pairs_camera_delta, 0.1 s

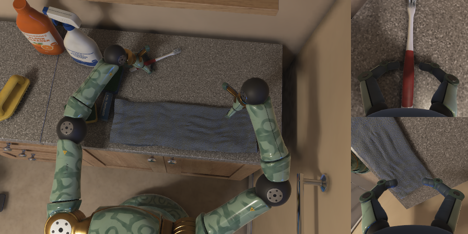R 166 -29 987, -14 18 97, 58 -78 23, 33, tips 0 -22 84, 0 22 85. L -82 -184 1164, 57 -1 82, 40 88 -26, 25, tips 0 18 84, 0 -18 84. Camera 1062, -1 -29 -96

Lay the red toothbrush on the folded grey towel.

R: position x=+0 y=+0 z=+0 index index_x=+0 index_y=+0 index_z=+0 | L: position x=+0 y=+0 z=+1 rotation rx=-0.1 ry=+0.0 rz=+0.0 grip=-7 thumb thumb_x=+0 thumb_y=-4 thumb_z=+1 index index_x=+0 index_y=+4 index_z=+1
